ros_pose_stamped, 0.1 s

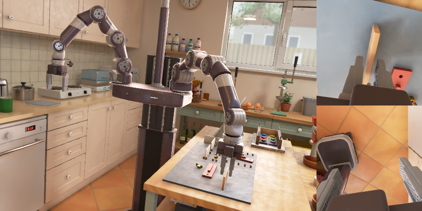R 323 -432 263, 0 0 -100, 0 -100 0, 94. L 440 522 64, 0 0 -100, 1 -100 0, 22. Base. Camera 1507 602 486, -92 -34 -18, -36 93 10
right_pose: {position: {x: 0.3229, y: -0.4321, z: 0.2628}, orientation: {x: 1.000, y: 0.000, z: -0.001, w: 0.000}}
right_gripper: {position: 0.0940}
left_pose: {position: {x: 0.4398, y: 0.5220, z: 0.0644}, orientation: {x: 1.000, y: 0.003, z: -0.002, w: 0.001}}
left_gripper: {position: 0.0217}
base: {forward: 0.0000, left: 0.0000, turn_left: 0.000}

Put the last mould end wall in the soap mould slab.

right_pose: {position: {x: 0.3227, y: -0.4321, z: 0.2628}, orientation: {x: 1.000, y: 0.000, z: -0.001, w: 0.000}}
left_pose: {position: {x: 0.4398, y: 0.5216, z: 0.0552}, orientation: {x: 1.000, y: 0.003, z: -0.001, w: 0.001}}
